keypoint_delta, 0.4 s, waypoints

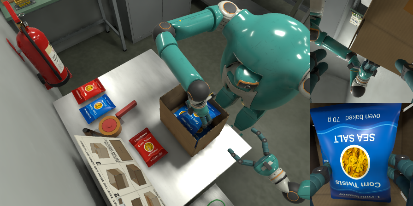R 151 806 413, 13 99 10, 59 1 -81, 74, tips 0 -50 146, 12 40 147, -12 41 147. L 318 809 296, -58 -2 81, -73 44 -52, 106, tips 0 62 145, 12 -61 147, -12 -61 147. Base. Camera 987, -4 86 52, 100 4 0

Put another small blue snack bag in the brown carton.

R507582506489503484484502491t500502500i500499500m500498500 L500499500497502497504499501t500500500i500500500m500500500 B500500500
